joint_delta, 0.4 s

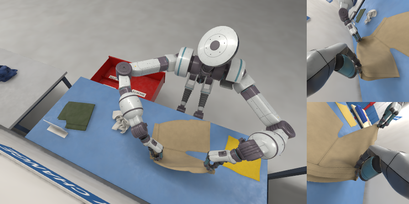R joints -44 129 69 96 122 -37 -69, 818 -172 936, 40 5 -91, 0 100 5, 0, tips 22 52 151, 31 71 154, 6 70 154. L joints 105 48 -51 103 88 -75 -41, 785 173 1069, 39 5 -92, -13 99 0, 0, tips 23 -53 151, 31 -70 155, 6 -62 151. Torso joints 360. Base. Camera 1043 -78 2011, -50 -21 -84, -36 93 -2

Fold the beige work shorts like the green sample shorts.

R505494498509496502505500t503519492i499485494m500493496 L502503501509499499506500t501480491i499519492m500500500 B488498500
